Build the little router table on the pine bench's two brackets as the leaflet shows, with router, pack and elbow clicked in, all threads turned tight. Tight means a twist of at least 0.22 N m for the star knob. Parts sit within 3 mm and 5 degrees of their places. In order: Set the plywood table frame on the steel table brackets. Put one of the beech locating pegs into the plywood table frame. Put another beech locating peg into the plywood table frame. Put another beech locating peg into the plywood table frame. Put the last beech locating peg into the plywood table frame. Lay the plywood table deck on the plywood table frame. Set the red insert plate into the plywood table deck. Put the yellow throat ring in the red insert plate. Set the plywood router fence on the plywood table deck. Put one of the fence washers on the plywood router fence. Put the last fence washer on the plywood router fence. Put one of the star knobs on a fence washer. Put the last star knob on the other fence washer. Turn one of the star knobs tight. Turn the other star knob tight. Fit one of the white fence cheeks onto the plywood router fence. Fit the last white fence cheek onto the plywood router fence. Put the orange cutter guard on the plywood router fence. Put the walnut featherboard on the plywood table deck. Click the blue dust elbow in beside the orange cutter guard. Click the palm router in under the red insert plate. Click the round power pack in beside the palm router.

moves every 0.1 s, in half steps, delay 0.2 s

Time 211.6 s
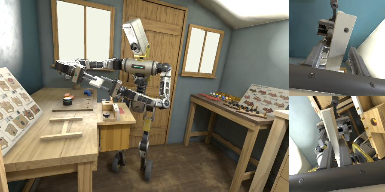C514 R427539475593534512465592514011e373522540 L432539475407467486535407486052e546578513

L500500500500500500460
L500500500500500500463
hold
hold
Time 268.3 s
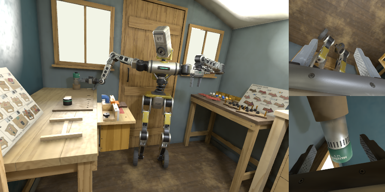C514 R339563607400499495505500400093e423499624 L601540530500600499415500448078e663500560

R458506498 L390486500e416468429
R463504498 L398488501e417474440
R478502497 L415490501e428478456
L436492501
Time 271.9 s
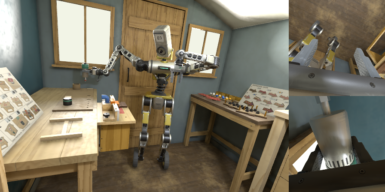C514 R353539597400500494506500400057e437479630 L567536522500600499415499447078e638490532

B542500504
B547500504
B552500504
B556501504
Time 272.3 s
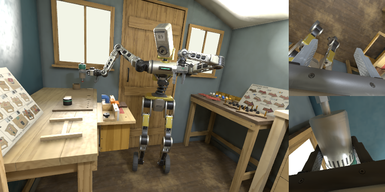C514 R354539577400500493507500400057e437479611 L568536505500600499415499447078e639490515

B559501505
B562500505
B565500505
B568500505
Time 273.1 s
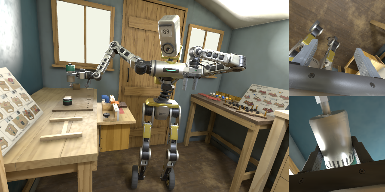C514 R357539516400500491509500400057e439479552 L573536449500600499417499444078e643490462

B574500506
R502496501 B574500506
B573500505
B571501505
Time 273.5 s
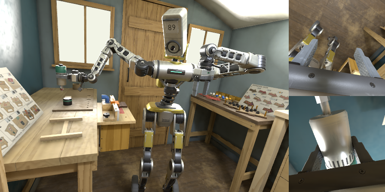C514 R359539480401500489511500401057e441479517 L576536418500600499418499443078e647490432

B570501506
B568500506
B565500505
B562500504
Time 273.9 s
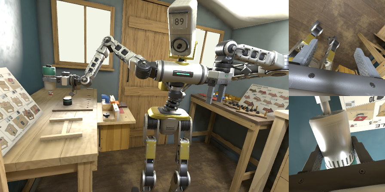C514 R362538446401500487513500401057e443479485 L580536387500600499419499441078e651490403

B559500504
B555500505
B550501505
B546501504
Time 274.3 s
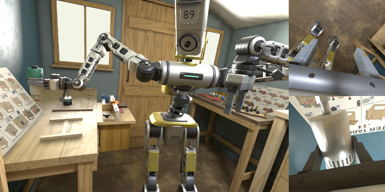C514 R365539418401500486514500401057e445479458 L584536362500600499420499440078e654490378

B541500503
B536500502
B531500502
B526500502
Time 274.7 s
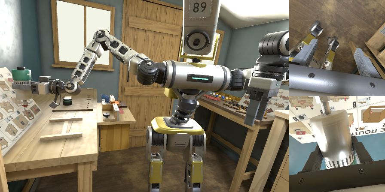C514 R367539398401500485515500401057e447479439 L587536344500600499420499439078e657490361

B520500502
B513500501
B507500501
B503500499
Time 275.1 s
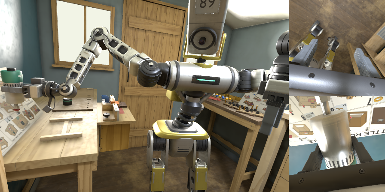C514 R369539388401500484516500401057e448479429 L588536335500600499421499439078e658490353

B501500494
B501500486
B501500478
R501498503 L500500500 B502500470
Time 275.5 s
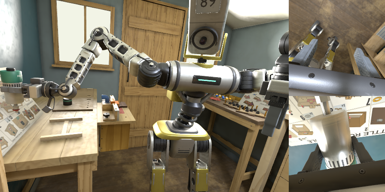C514 R368538391401500486514500401057e449479430 L587536334500600499420499440078e657490350

B503500462
R501496503 B504500455
B504500449
B505499443
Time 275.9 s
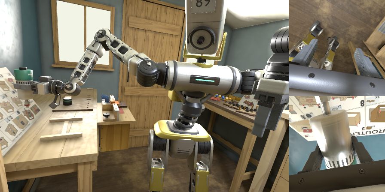C514 R367539411400500497503500400057e451479442 L578536331500600499414499450078e649490339

R499498502 L500500500 B505499436
R499498502 B505500431
B505500427
B506500424
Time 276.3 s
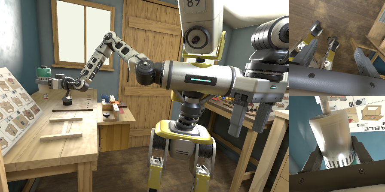C514 R369539446401500516484500401057e458479460 L561536327500600499406499467078e633490322

B506500421
B506499418
R502496501 B507499417
B507500417
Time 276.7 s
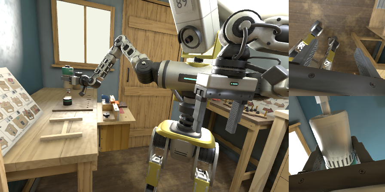C514 R382539488408500539461500408057e471479480 L540536327499600500401499490078e608490305

B506500417
B506499418
B506499420
B506500423
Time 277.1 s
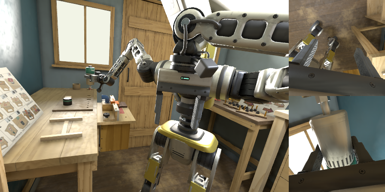C514 R405538528420500560440500420057e490479498 L518536332499600500401499515078e579490294

B505500426
B505500431
B505499436
R499498497 B505500441
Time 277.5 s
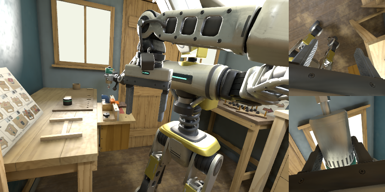C514 R434538557436500577423500436057e510479509 L501536341499600500407499537078e551490290

B504500447
B503500454
B503500461
R498496499 B503500468
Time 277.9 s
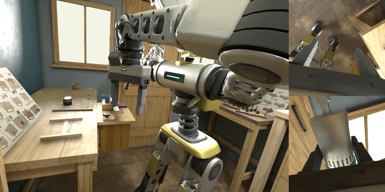C514 R459539574449500586414500449057e526479515 L489536350499600500414499551078e531490292

B502500476
R499496497 B501500485
R499498497 L503500497 B500500493
B501500495
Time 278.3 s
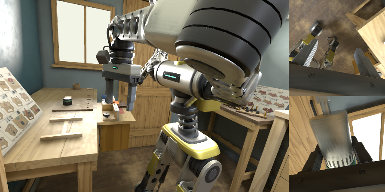C514 R471539580456500590410500456057e533479516 L484536355499600500418499558078e521490293

L501500498 B502500491
B504500482
B505500472
R504496501 L500500500 B507499463
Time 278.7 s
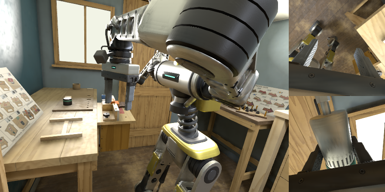C514 R475539582459500591409500459057e535479517 L482536357499600500420499560078e518490294

B509499456
B511500449
B512500442
R503496499 L500500500 B513499436
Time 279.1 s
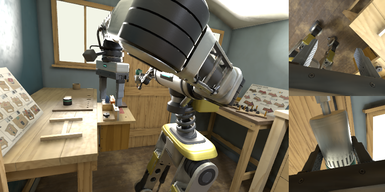C514 R495539590471500596404500471057e547479517 L473536365499600500429499570078e500490299

B513499430
B514499426
B515499422
R501496498 B516499420
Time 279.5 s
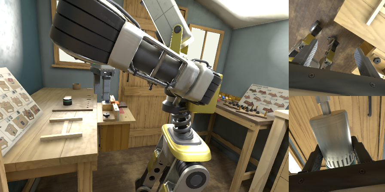C514 R529539597491500600400500491057e565479514 L461536381499600500445499583078e474490310

B516499418
B517499418
B517499418
B516498419
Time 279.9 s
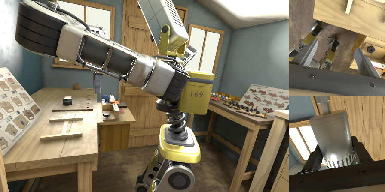C514 R575539594519500598402500519057e584479506 L451536406499600500469499595078e446490331

B515498422
B514499425
B514500429
B513499434
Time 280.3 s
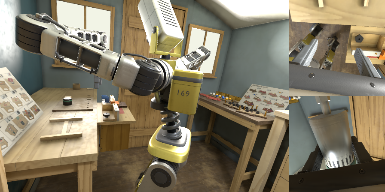C514 R612539582541500591409500541057e601479495 L447536428500600500492500600078e425490357

B512499440
B511499447
R498496499 B509500454
B507500462
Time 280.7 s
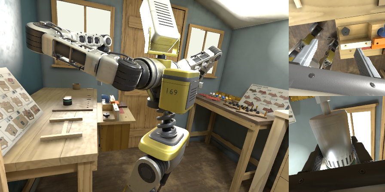C514 R635539569555500584416500555057e611479483 L448536443500600500508500600078e414490380

R498496499 L499500497 B506500470
L499500497 B505500478
R497498501 B503500487
R496496501
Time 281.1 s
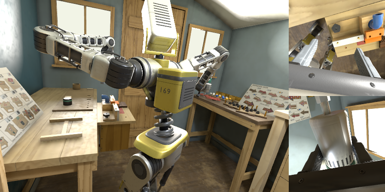C514 R648539560563500578422500563057e616479476 L449536452500600501518499598078e409490392

L499500497
hold
hold
hold
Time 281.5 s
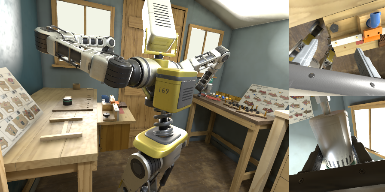C514 R648538559563500578422500563057e616479476 L449536452500600501518499598078e409490393

R492526516484494503500 L506518521502500501460
R482558534464488507500 L515538543501502503460
R470584545450482510500 L525552563501504504460
R460598541443480512500 L532556572502506507460
R450602527442476516500 L539554577504508512465
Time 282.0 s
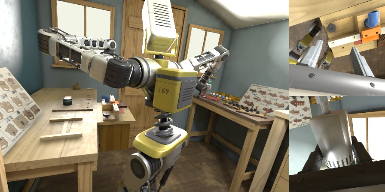C514 R646547564558516580419508558057e614478482 L452541459498600501520499598036e411493402

R441602512443474518500 L543552578505512516500
R434598496444474521500 L547550578504516518500
R427594484445472524500 L548550576506518521500e564506583
R422586469451474526500 L542560567507520522500
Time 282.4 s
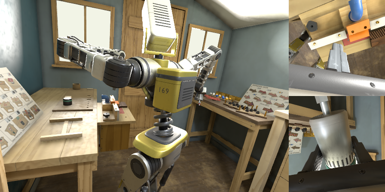C514 R635570570539557572408518536057e608477493 L460553475489599503527500596000e421496421

R420578456457480527500 L530570559509520524500
R421570446467496529500 L514580547508516520500
R428566439476514528500 L497584533508512513500
R434568439481536525500 L487576519506508506500
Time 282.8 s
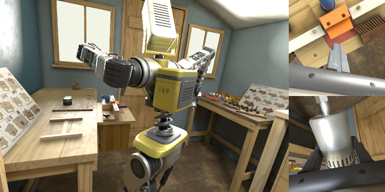C514 R618589562514585551401507515057e604479501 L468567489473596510540501592000e433501435

R444570441484554522500 L486558510503504503500e504522506
R446572441483560519500 L492530506502502501500e503508503
R442570440481560519500 L498508499e498506499
R434566439479558518500e481548538 L499500497e499502497
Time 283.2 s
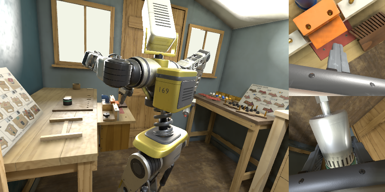C514 R605605550511593535411493544057e600486510 L466581494469594515544501590000e435507437

R426562439476554519500e488550528
R419556440474548521500
R416548442474546521500
R410542442473544523500
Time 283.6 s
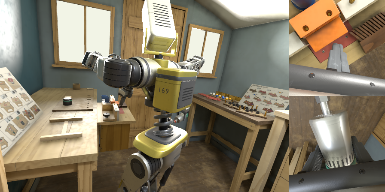C514 R590620537508599515438493578057e597497517 L466582493470594515544500590000e435507437

R405538444471542524500
R402532447471542524500
R397526450471542524500
R394518453469540523500
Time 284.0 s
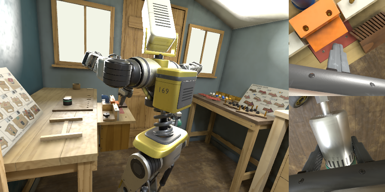C514 R570630525492599493467504594057e598510518 L466582493470594515544500590000e435507437

R393512455469540523500
R390506458468540525500
R388500462466540524500
R386492467466542526500
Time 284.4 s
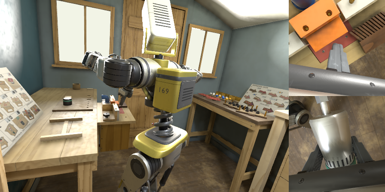C514 R547635514471593476494523597057e599524516 L466582493470594515544500590000e435507437

R384486473464544526500
R387480478461544527500
R389476485459542528500
R408474492454536529500
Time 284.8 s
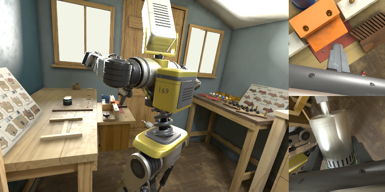C514 R522634508445576467517549586057e597538512 L466582493470594515544500590000e435507437

R427472496452530530500
R445474500449522531500e482580447
R458476500451516532500e475586438
R473482499459512528500e472572446
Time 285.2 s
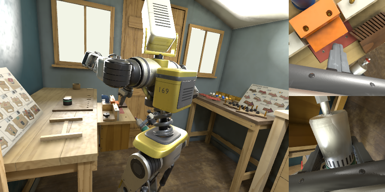C514 R503629506422549462522579558057e594555504 L466582493470594515544500590000e435507437

R479484499467510522500e473552461
R487490500481506512500e482528479
hold
hold
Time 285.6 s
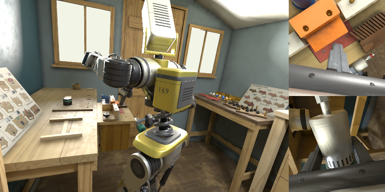C514 R497625506411521459509595531057e589566495 L466582493470594515544500590000e435507437

hold
R473498486e489514488 L502522501
R446498473502500501500e479526482 L502540501502500501500
R427498466504500501500 L499542502
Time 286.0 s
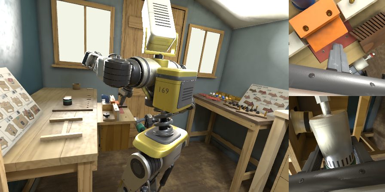C514 R495625506411521459509595531057e588568494 L466583493470594515544500590000e435508437

R425498466504500499500 L497532501
R423498465504500499500 L499524502
R425500466506498502500 L500520500
R424506468517496506500 L498518499
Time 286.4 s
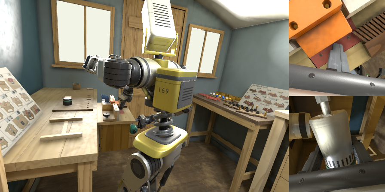C514 R479626498411523460509594534057e581573491 L466591494470594516544499590000e436512438

R423514472529492508500 L498522499
R423520478537490510500
R428524482540490512500e436518495 L498524499
R450524487542488512500e451512496
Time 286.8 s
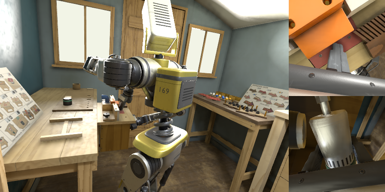C514 R462629492412525460501586551057e568579489 L466591494469594516544499590000e436513438

R470522494544486513500e468510495
R488522498544484513500e479508495
R494522500542484512500e485506495
R496522501542486512500e485504495
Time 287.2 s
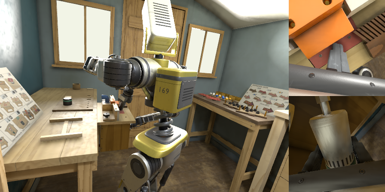C514 R454634489414530460487564576057e559581488 L466591494469594516544499590000e436513438

R494522500544486515500e486504493
R494522500544484515500e486504493
R496520501542484514500
R501510503536488523500
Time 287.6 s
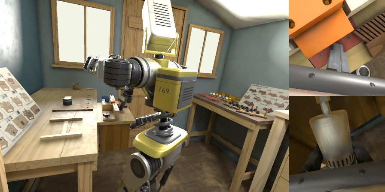C514 R453639489415535460472534590057e556582486 L466591494469594516544499590000e436513438

R508502503529490533500
R514490503517490536500
R514476503510492533500
R508462501504496520500
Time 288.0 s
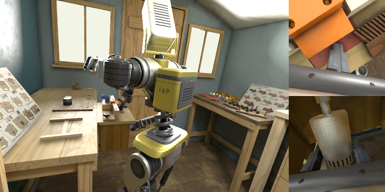C514 R455640489412525460460506592057e553583482 L466591494469594516544499590000e436513438

R503454499
R497450501497500501500
R500456500
R500464500e524494510
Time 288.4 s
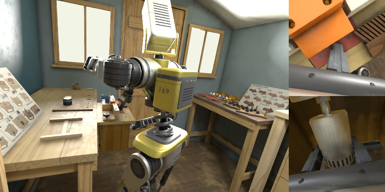C514 R456631489411518459458501591057e558583481 L466591494469594516544499590000e436513438

R499474502e518496510
R499480504e513498506
R497476501499500504500e508498503
R496484499497500509500e494502492
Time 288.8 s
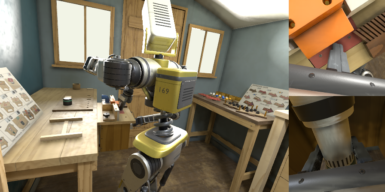C514 R455625489411518459459502591057e562583483 L466591494469594516544499590000e436513438

R494492498494500519500e479508482
R492494499492500523500
R492496499493500521500
R494498498495500513500
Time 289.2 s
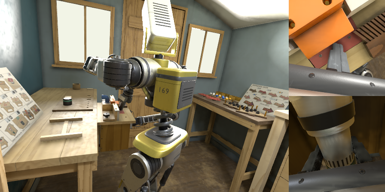C514 R454622488409506458458501591057e558583480 L466591494469594516544499590000e436513438

R498500499
R500500500499500502500
hold
hold
R500492500
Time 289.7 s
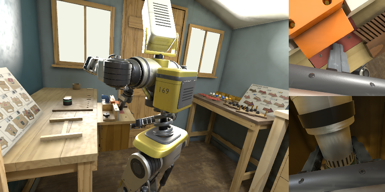C514 R453622488409500459459500591057e555584479 L466591494469594516544499590000e436513438

R500484500
R499480502
R501480503
R501480503
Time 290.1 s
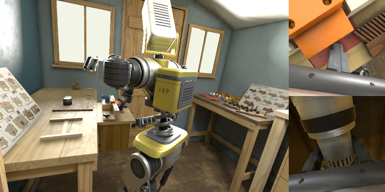C514 R453620488409500459459500591057e557584479 L466591494469594516544499590000e436513438

R500480500
R500480500
R500480500
R499476502
